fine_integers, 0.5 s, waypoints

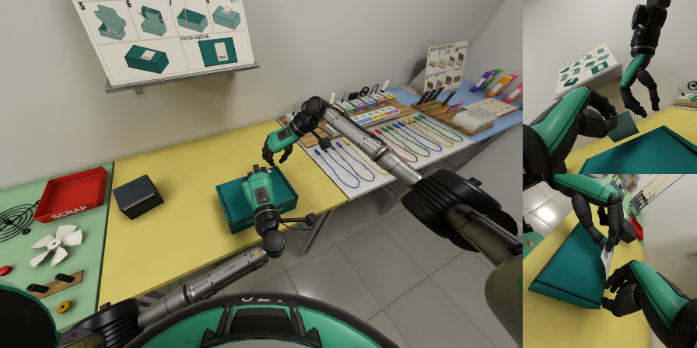R 534 -56 1000, 17 2 -98, -24 97 -2, 16, tips 15 31 124, 21 62 125, 4 62 125, -12 63 122, -27 65 109. L 451 1 1023, 85 11 -52, -49 -23 -84, 0, tips 15 -40 124, 24 -53 125, 6 -53 126, -10 -41 59, -21 -40 54. Base. Head 0 48. Camera 86 -1 1446, 66 0 -75, 0 -100 0
53373,-5632,99978,-3680,29433,-7,1605,1509,3129,12434,2106,6239,12547,400,6231,12520,-1238,6304,12173,-2721,6474,10944,45090,129,102337,-18264,13476,-9154,0,1523,-4023,12394,2355,-5255,12463,615,-5304,12563,-1036,-4143,5902,-2145,-4045,5353,0,0,0,-11,8390

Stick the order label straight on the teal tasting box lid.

53346,-5558,100018,-3681,29429,-15,1609,1532,3137,12507,2101,6229,12575,402,6262,12567,-1240,6252,12174,-2727,6462,10945,42804,-1108,97339,-18285,13547,-9271,0,1522,-4385,12288,2319,-5089,12400,604,-5144,12498,-1036,-4143,6002,-2145,-4045,5453,0,13,1,-5,8387
